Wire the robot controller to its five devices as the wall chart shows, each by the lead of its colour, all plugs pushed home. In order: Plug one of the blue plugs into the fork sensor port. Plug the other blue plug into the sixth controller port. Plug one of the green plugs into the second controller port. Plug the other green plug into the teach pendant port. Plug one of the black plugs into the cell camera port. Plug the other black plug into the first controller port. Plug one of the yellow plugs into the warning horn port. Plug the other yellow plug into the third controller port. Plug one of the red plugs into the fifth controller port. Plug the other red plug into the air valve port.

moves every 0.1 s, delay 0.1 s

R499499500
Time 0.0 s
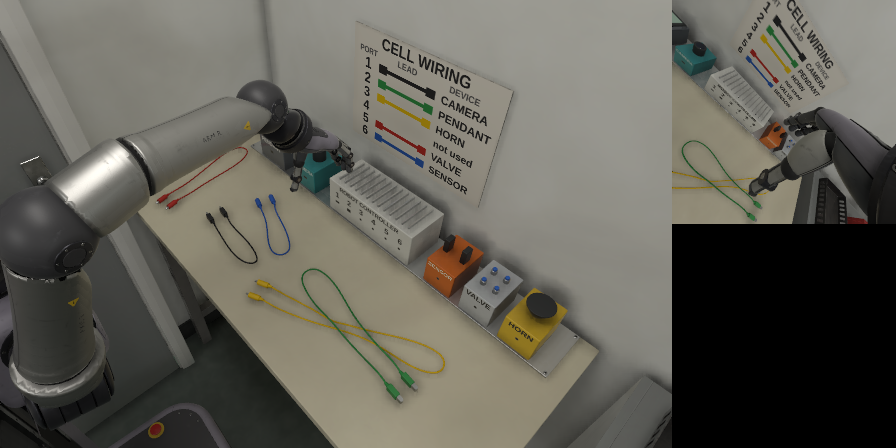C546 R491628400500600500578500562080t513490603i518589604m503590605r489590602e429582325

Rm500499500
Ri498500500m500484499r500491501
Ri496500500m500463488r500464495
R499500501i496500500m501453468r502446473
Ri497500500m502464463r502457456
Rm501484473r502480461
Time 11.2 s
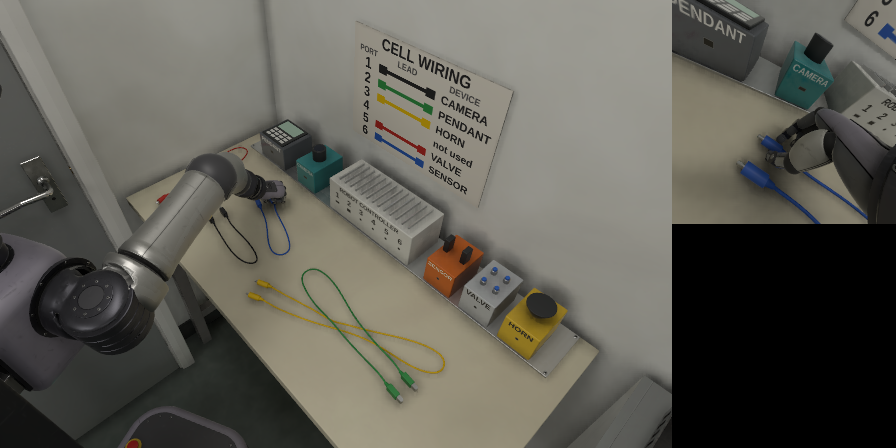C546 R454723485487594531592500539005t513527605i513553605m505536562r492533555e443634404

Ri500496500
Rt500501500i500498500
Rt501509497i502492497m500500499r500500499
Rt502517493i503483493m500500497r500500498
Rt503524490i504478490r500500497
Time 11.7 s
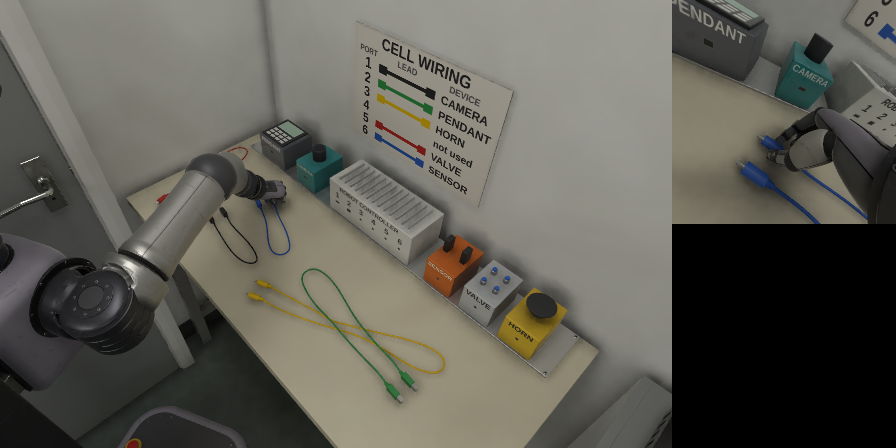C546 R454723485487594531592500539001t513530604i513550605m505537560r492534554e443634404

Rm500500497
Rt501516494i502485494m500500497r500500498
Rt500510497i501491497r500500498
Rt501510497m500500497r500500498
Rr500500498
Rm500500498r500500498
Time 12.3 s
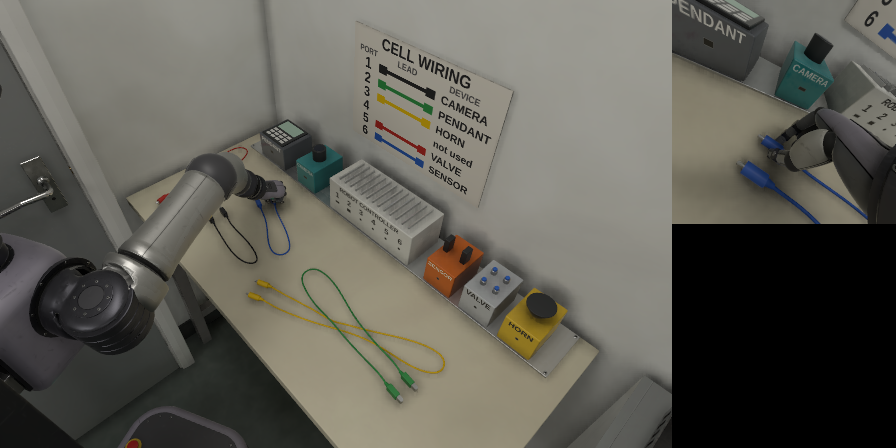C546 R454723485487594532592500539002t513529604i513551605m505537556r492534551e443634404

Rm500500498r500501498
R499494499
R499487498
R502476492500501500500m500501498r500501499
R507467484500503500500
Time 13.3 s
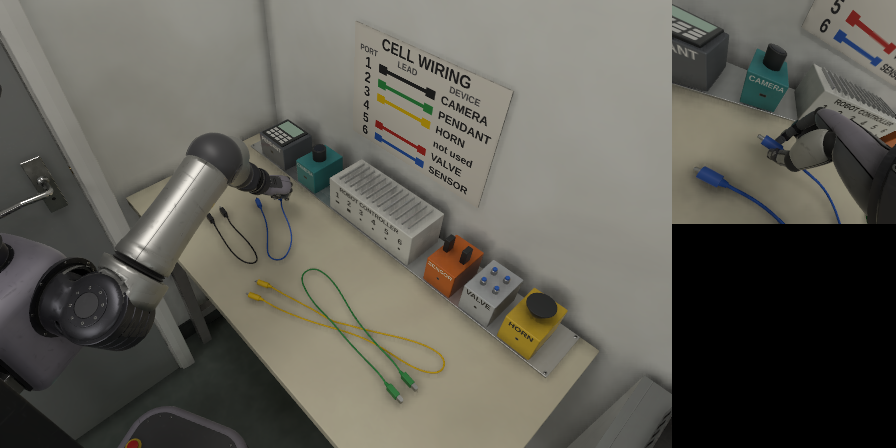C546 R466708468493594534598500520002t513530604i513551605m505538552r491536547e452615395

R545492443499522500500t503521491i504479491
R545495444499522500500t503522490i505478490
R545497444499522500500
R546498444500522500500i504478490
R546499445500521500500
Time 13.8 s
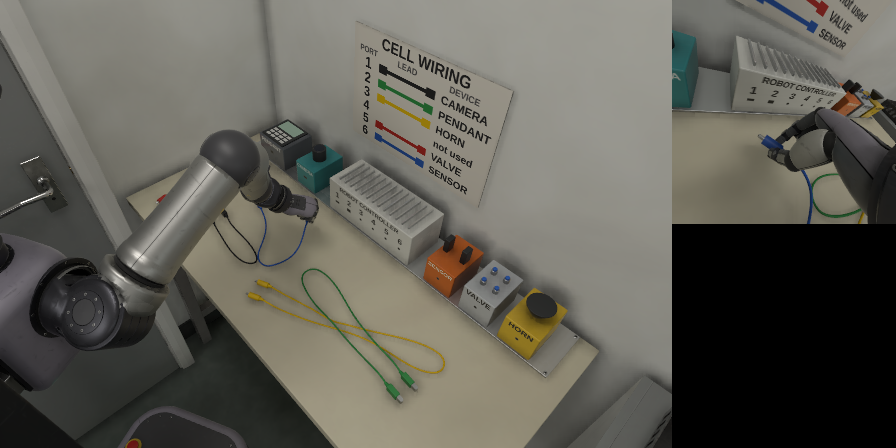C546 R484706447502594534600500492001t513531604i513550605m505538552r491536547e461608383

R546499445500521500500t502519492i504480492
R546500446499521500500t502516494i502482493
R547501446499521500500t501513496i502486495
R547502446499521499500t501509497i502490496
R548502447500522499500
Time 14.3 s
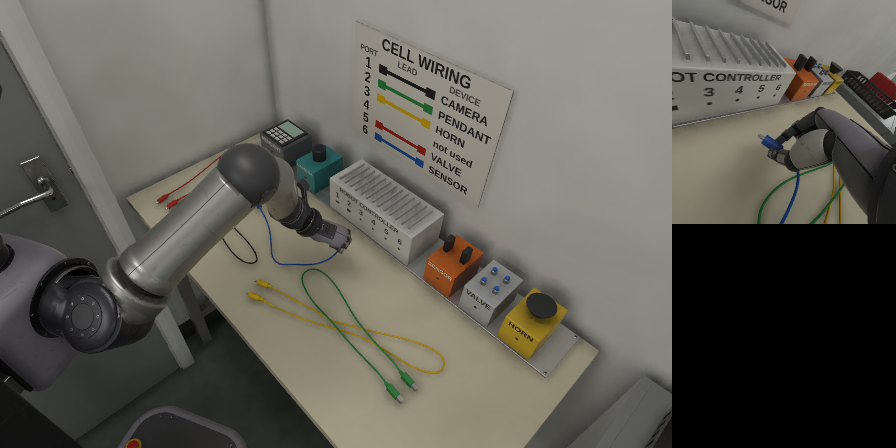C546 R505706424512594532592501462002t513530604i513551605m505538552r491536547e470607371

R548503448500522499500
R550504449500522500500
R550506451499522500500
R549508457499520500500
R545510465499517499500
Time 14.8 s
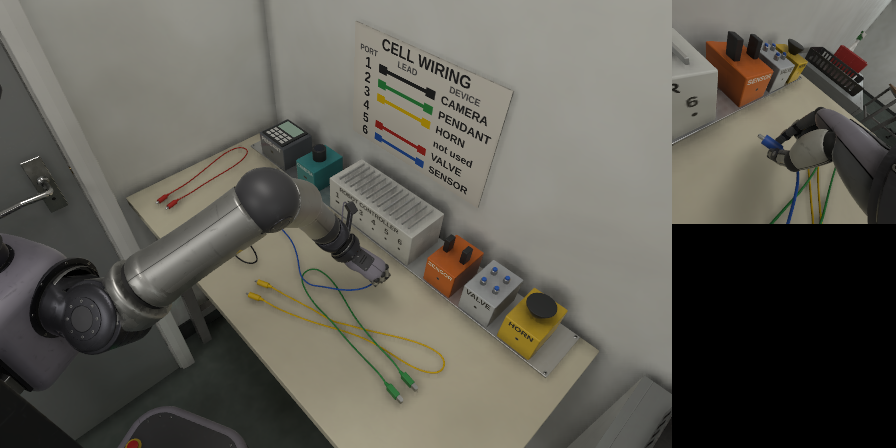C546 R529709400523594525574501432002t513530604i513551605m505538552r491536547e477611362

R538511478500511499500
R529511490500507499500
R519510499
R511507502
R505504503i501490497
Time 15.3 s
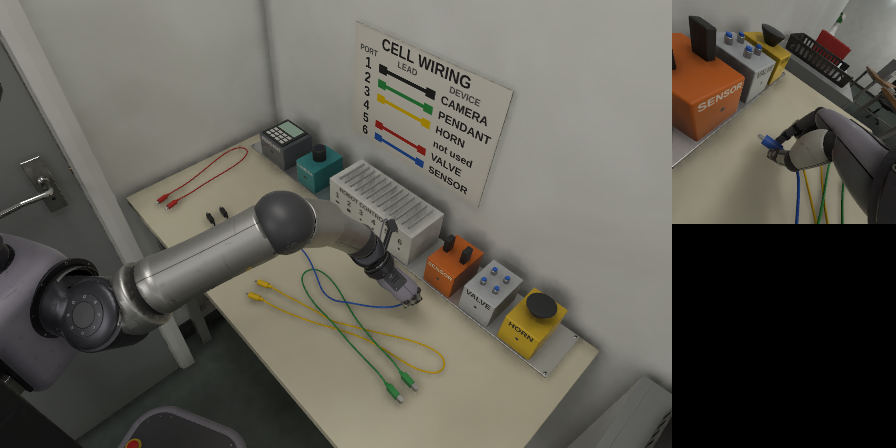C546 R541713395526594522566500425002t513530604i513551605m505538552r491536547e480619362

hold
hold
hold
hold
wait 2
R504498504500499501500
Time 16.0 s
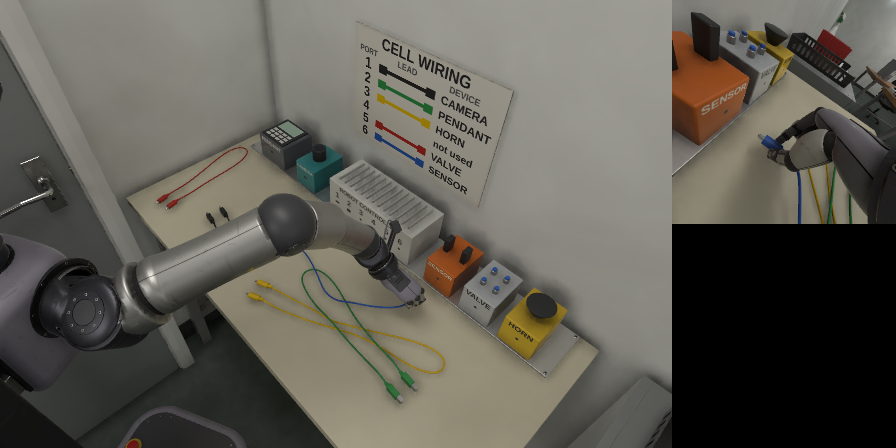C546 R542714395526594522566500425002t513530604i513551605m505538552r491536547e480620363

R509498508
R515498512499500502500
R518499514
R517499515499500501500
R514499513t501511496i502489496
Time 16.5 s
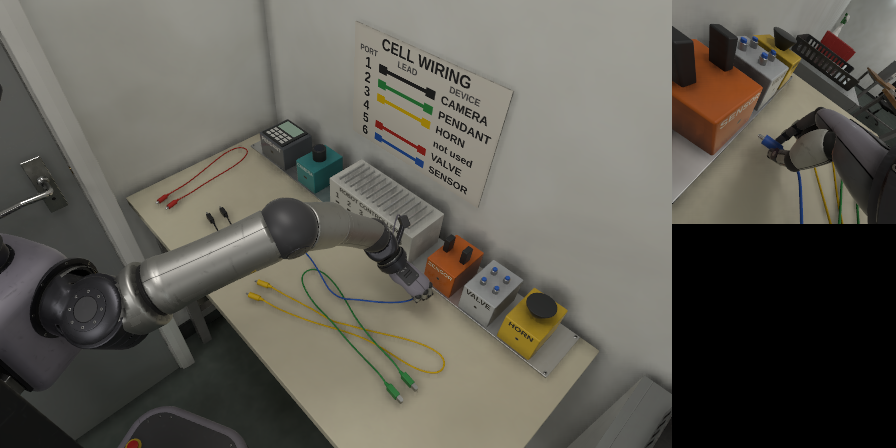C546 R548714400524595521566500425002t513530604i513551605m505538552r491536547e480626365

R510498509t501513495i502486495
R506498506t501511496i502488496
R504498504t501510497i502490497
R503499504
R503499503
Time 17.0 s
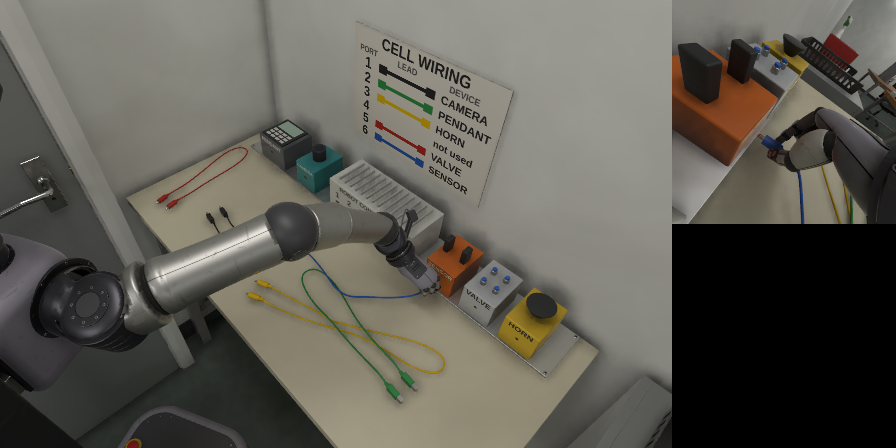C546 R551714403524595521566500425002t513530604i514551605m505538552r491536547e480630368

R503499503
R504498504
R504499504
R503499503
Rt503512496i501487496
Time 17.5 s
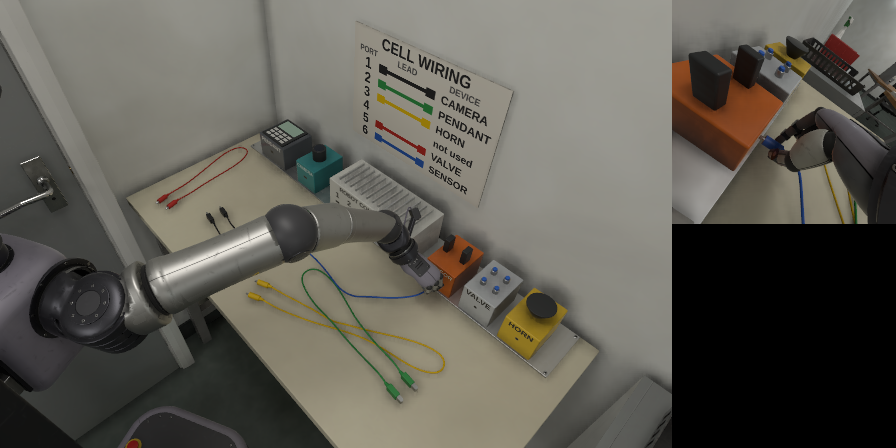C546 R553714404524595521566500425002t512530604i514551605m505538552r491536547e480632369

Rt504514495i502485494
Rt505517494i503483493
Rt505519492i503481492
Rt506521491i504479491
R500499503t506527487i505474487
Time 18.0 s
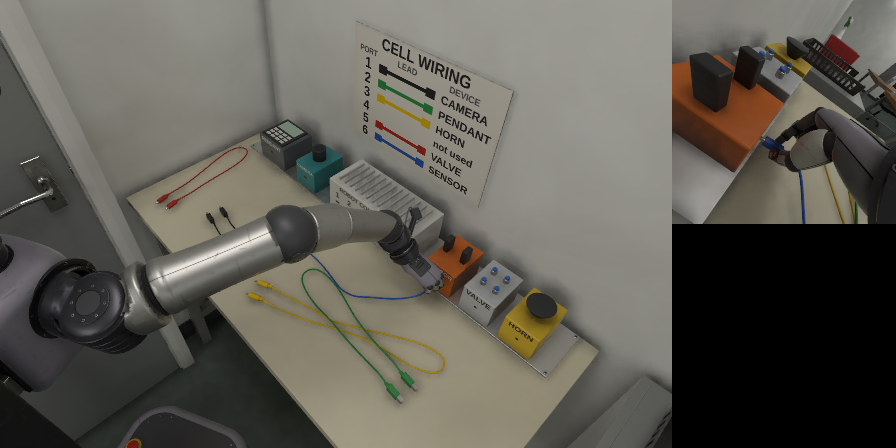C546 R553714404524595521566500425001t511530604i513550605m505538552r491536547e480632369

R501499504t507527486i506473486
R502499506t507528486i506472485
R502499507
R503499509
R503499510
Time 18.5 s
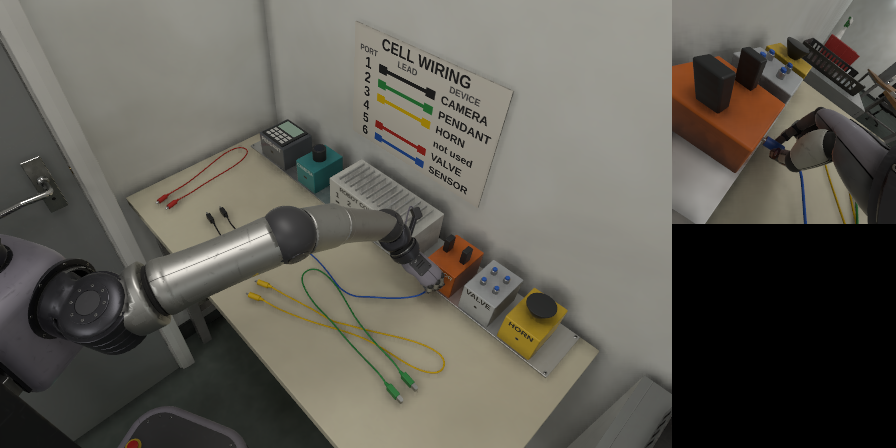C546 R553714405524595521566500425000t510531604i513551605m505538552r491536547e480634370

R503499510
R503499511
R503500511
R503500511
hold
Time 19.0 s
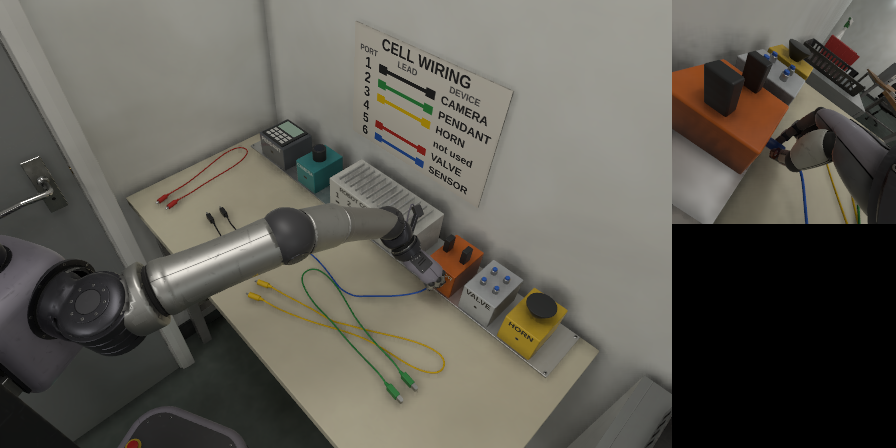C546 R554713406524595520566500425000t511531604i513551605m505538552r491536547e479635371

hold
Rt509527486
hold
hold
R501500505
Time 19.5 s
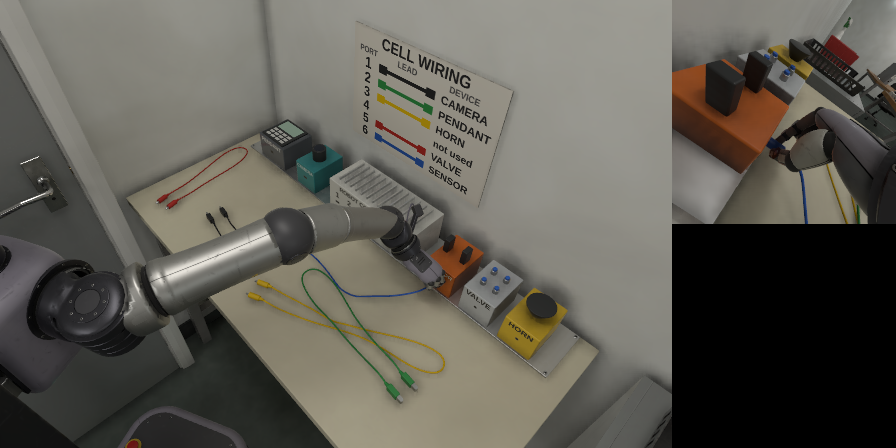C546 R554713406524595520566500425000t511532604i513551605m505538552r491536547e479636371

R499500503
R497500501
R496500500t506521491i504478490
Rt501507498i501492498
R497499501t499499500i500501500
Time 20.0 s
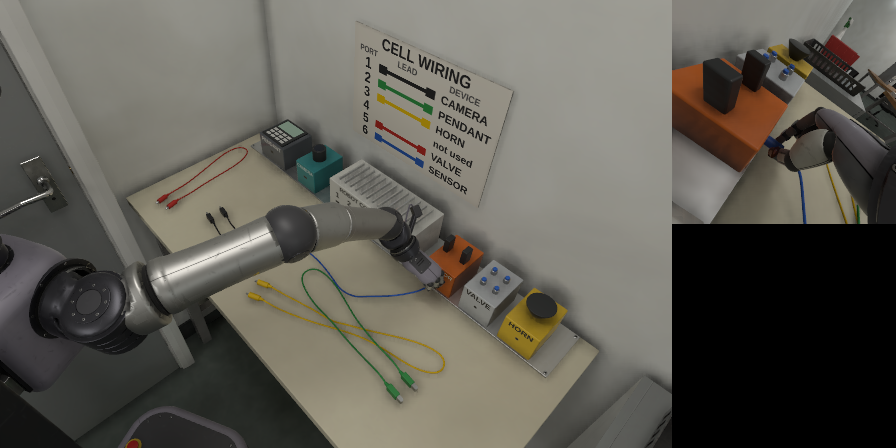C546 R553714406524595521566500425001t513531604i514551605m505538552r491536547e480633370

Rt498498500i499502500
Rt499497500i500502500
Rt499496500i500502500
Rt500493500i500503499m500499504r500499504
Ri500503499m500499505r500498505
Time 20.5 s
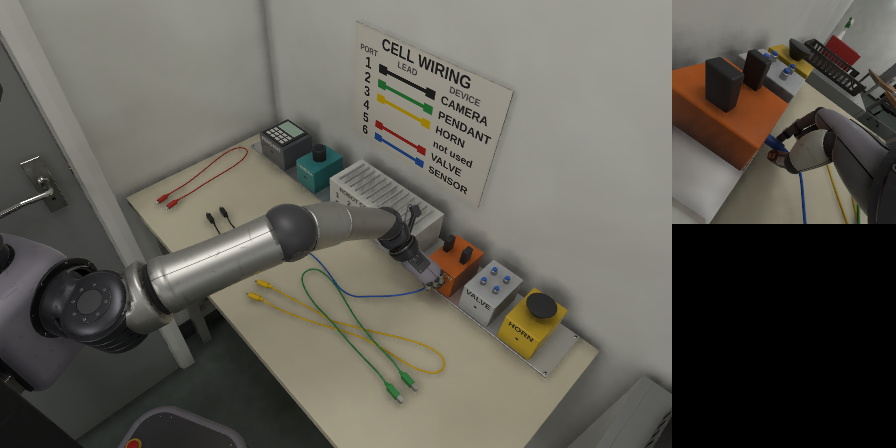C546 R553714406524595521566500425008t512526604i513556605m505537553r491536548e480633370

Rm500500505r500498506
Ri500499500m500500505r500499504
Rt501499501m500500505r500500503
Rm500499503r500500502
Rm500500502
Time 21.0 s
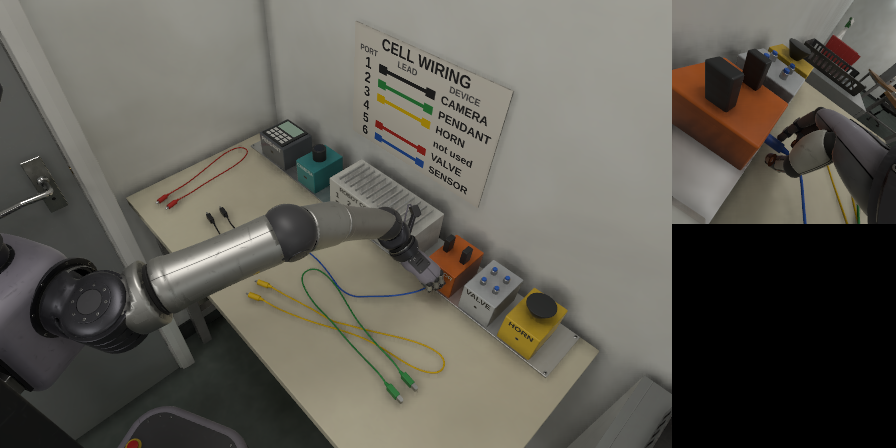C546 R553714406524595521566500425012t513522605i513557605m505536561r492534555e480633370

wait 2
Rm500500501
R499497499
R495490497
R490480493
R480470487501499499500
R469464484501497499500
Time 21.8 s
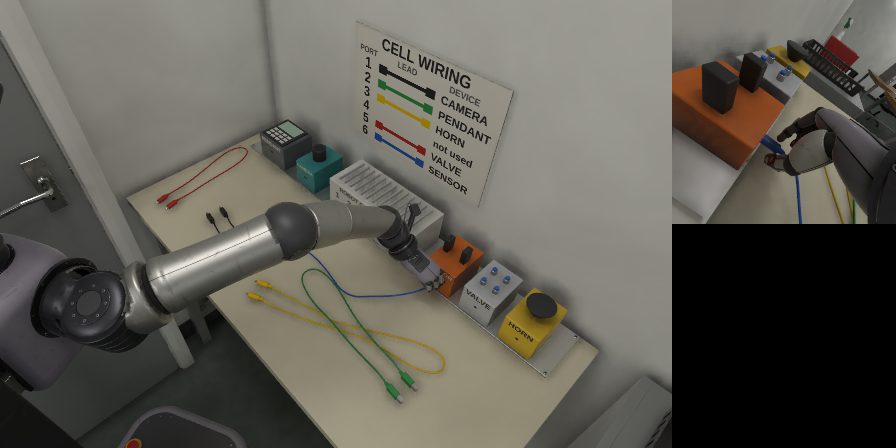C546 R552710405524595521566500425012t513522605i513557605m506536562r492534555e480626366

R457468491501487499500e493448471
R449476504500477499500e489454476
R446486516500469500500
R448493523500466500500
R450497526500465500500
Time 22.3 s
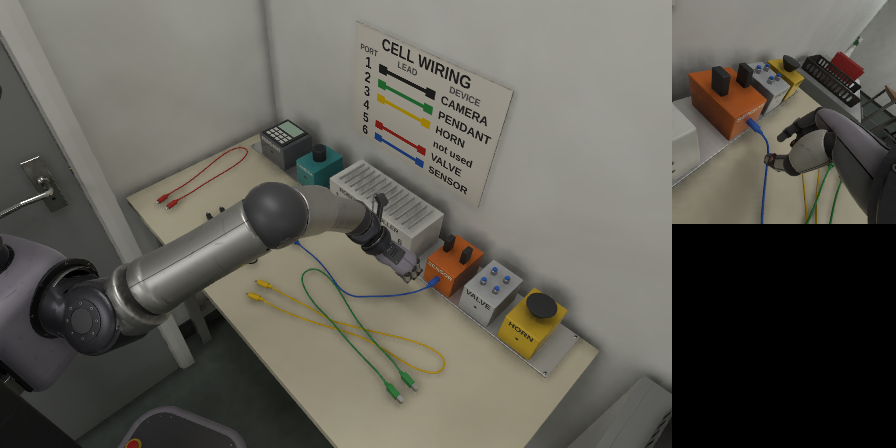C546 R531699407517594529587500450012t513522605i513557605m506536562r492534555e476608357

R451499528500464500500
R451501529500464501500
R451501530500464501500
R451502531500464501500
R451503532501464500500
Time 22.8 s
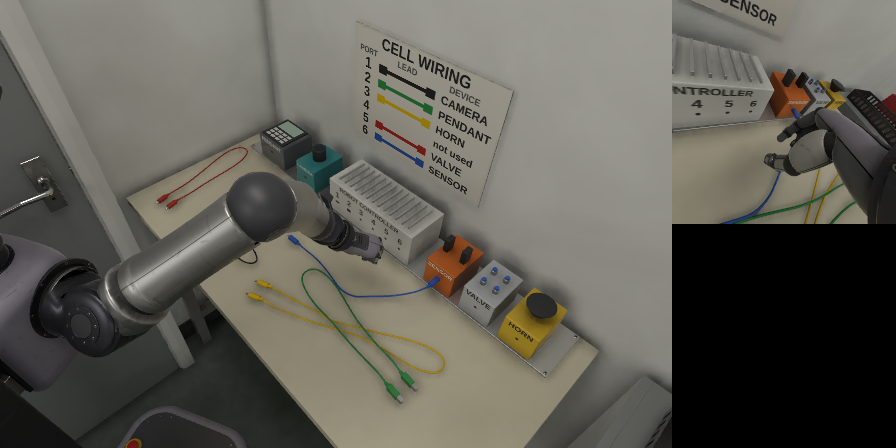C546 R512699418502594533600500495012t513522605i513557605m506536562r492534555e474603355

R452505532501464500500
R452507533501464500500e506510503
R452510533500464500500e506514507
R453514533500465500500
R456520531500470501500
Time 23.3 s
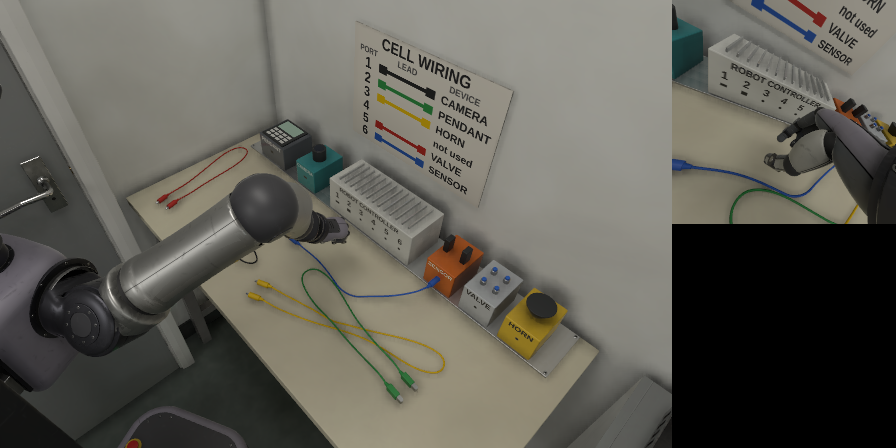C546 R491703432485594530588500547012t513522605i513557605m506536562r492534555e476607358

R462524528500476501500
R472526521500485501500
R482524514
R490519508501498500500
R495512504
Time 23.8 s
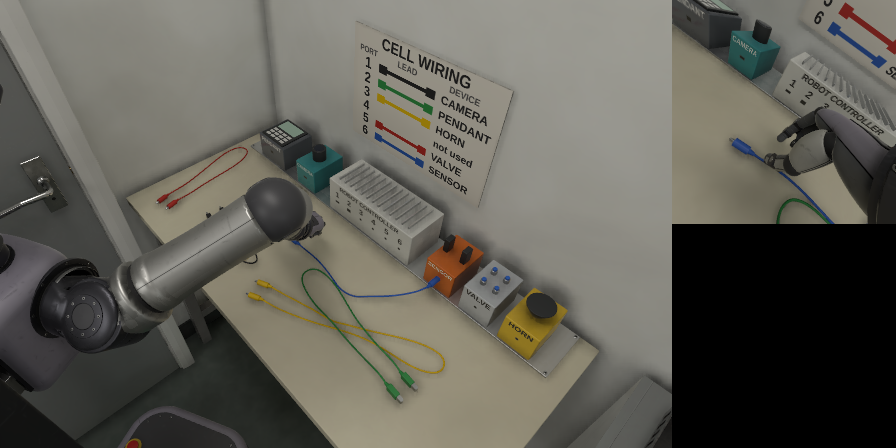C546 R477714442476594524572501569012t513522605i513557605m506536562r492534555e477617365

R498506502
hold
hold
hold
hold
R495501503
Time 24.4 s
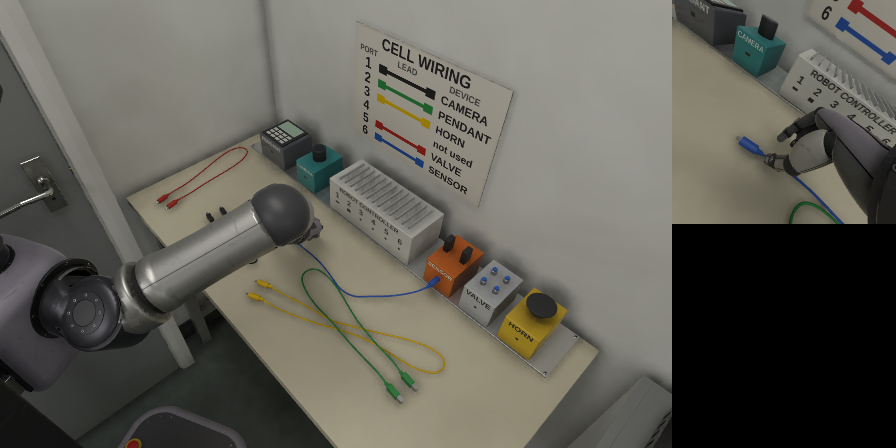C546 R477715442477594525572500569012t513522605i513557605m506536562r492534555e478619366

R491504507
R488508510500499500500
R487512512
R490515509
R492516507
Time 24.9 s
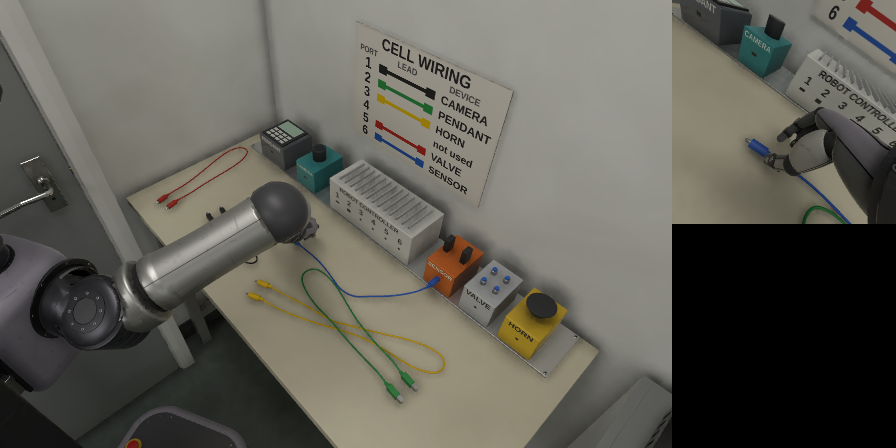C546 R473719446476594524572500570012t513522605i513557605m506536562r492534555e477622371

R496514503
R497510502
R498506500
hold
hold
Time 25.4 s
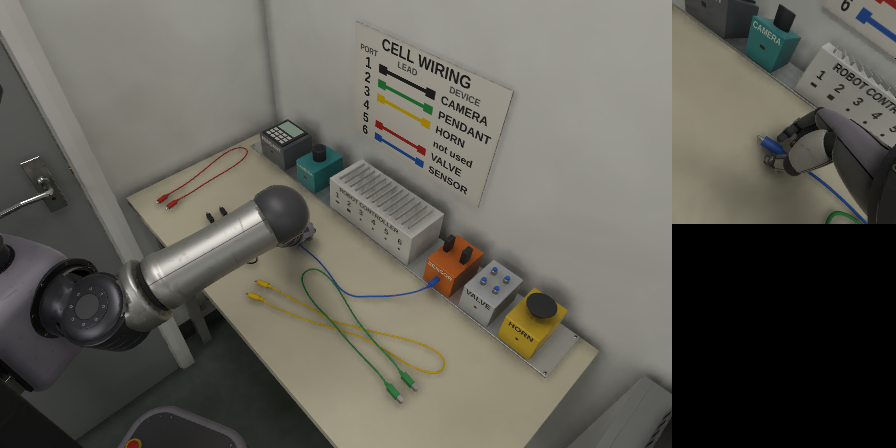C546 R472723447476594524572500570011t513522605i513557605m506536562r492534555e477626373

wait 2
Rt500506500i500497501
hold
Ri500495500
Rt499506500i500493500
Rt499506500i500493500
